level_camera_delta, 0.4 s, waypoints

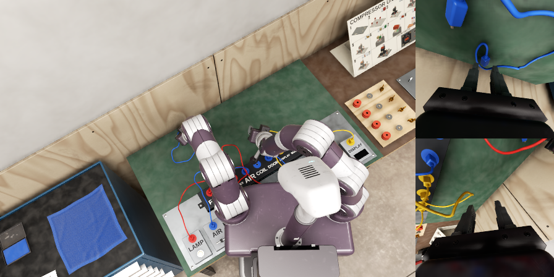R 44 1347 600, -17 76 63, -94 -32 14, 45. L -298 1515 676, -41 83 39, -68 0 -73, 29. Base. Camera 1554, -11 91 39, 99 12 0

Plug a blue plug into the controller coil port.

R500500500 L500512500500499500500 B500500500
